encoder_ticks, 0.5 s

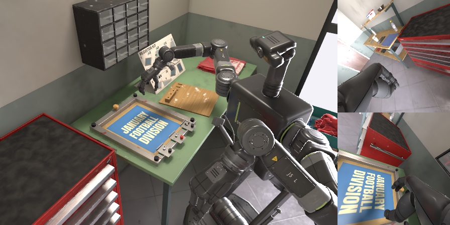R joints 85 124 -82 115 100 -53 -10, 260 -558 193, 1 -1 -100, 100 -1 1, 60, tips 15 9 124, 24 84 125, 6 84 125, -10 40 66, -21 39 60. L joints 105 48 -62 98 75 -101 44, 503 247 402, 0 0 -100, -100 0 0, 0, tips 13 -49 121, 21 -45 123, 5 -50 125, -12 -51 122, -28 -88 110. Torso joints 284. Base. Camera 780 520 975, -41 -67 -61, -87 49 5
3013,3459,1119,3361,3187,1448,1935,60,15,9,124,24,84,125,6,84,125,-10,40,66,-21,39,60,3239,2599,1342,3162,2900,904,2549,0,13,-49,121,21,-45,123,5,-50,125,-12,-51,122,-28,-88,110,284,0,0,2048

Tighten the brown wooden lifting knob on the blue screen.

3049,3621,1096,3507,3272,1419,1804,60,15,9,124,24,84,125,6,84,125,-10,40,66,-21,39,60,3238,2599,1342,3163,2899,906,2549,1,21,-82,98,19,-27,113,5,-38,118,-12,-51,122,-27,-87,110,284,0,0,2048
